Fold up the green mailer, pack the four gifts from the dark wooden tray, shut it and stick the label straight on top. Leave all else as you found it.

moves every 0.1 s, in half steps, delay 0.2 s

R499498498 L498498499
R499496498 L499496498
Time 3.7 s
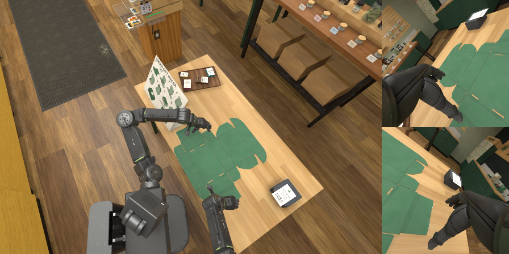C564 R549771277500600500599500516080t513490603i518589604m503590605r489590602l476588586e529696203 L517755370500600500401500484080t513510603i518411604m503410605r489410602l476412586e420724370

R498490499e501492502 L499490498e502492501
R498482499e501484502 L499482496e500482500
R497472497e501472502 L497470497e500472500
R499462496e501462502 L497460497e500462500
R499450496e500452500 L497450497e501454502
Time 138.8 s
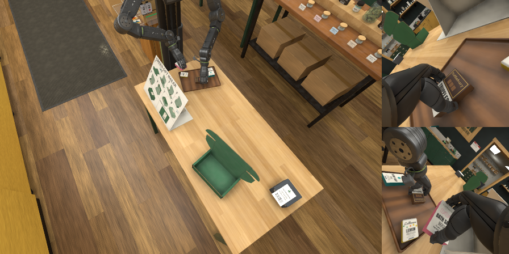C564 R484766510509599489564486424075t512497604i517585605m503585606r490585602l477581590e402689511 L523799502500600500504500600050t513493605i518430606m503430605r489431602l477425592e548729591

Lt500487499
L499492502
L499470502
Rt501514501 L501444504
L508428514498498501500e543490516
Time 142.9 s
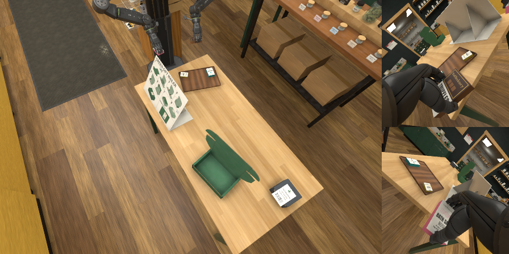C564 R440767547507599489556487418075t513497604i517585605m503585606r490585602l477581590e358690558 L509767575502599487483513598050t513493604i518430605m503431605r489431602l477425592e546719667

B500472514
B500468516
B501465517
B501461518
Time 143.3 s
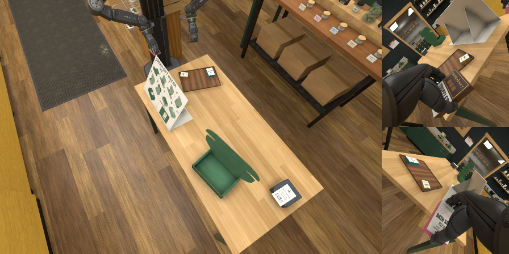C564 R433766544508599489558486420075t512497604i518585605m503585606r490585602l477581590e352690552 L502766575503599486479514597050t513493604i518430605m503431605r489431602l477425592e537719667

B501458520
B501454523
Rt501514501i499492502r500497501 B502451524
B502448525
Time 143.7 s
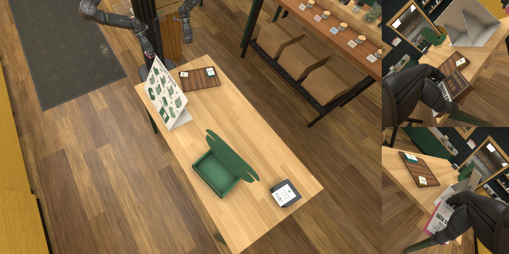C564 R424766537509599489563486424075t512497604i518585605m503585606r490585602l477581590e343689541 L490766571504599487474514595050t513493604i518430605m503431605r489431602l477425592e521719666

B502445527
B502442528
B502439529
B502438530
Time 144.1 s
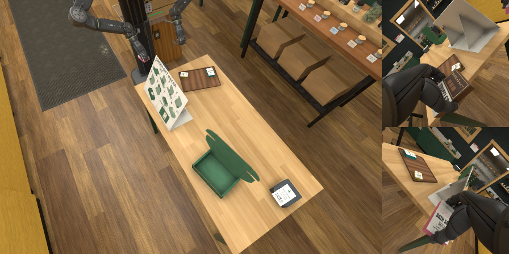C564 R413766527509599490569486429075t513497604i518585605m503585606r490585602l477581590e332689525 L476766566505599487466514593050t513493604i518430605m503431605r489431602l477425592e500719663

B502436532
B503434532
B503432533
B503431533
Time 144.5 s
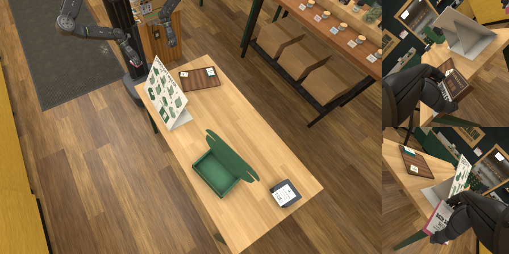C564 R400766514510599491575486435075t513497604i518585605m503585606r490585602l477581590e320689505 L460766559506599488458514590050t513493604i518430605m503431605r489431602l477425592e475719658

B502430534
B502430534
B503430534
B503429534
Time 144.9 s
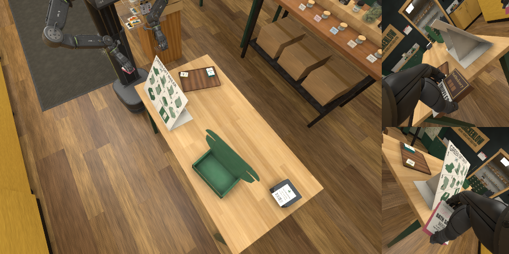C564 R388766498511599492581486443075t513497604i518585605m503585606r490585602l477581590e309689481 L443766549507599488449514585050t513493604i518430605m503431605r489431602l477425592e448719649

B503429534
Rr500499500 B503430534
Lt499487499i499506500r500502501 B503430534
B502431534
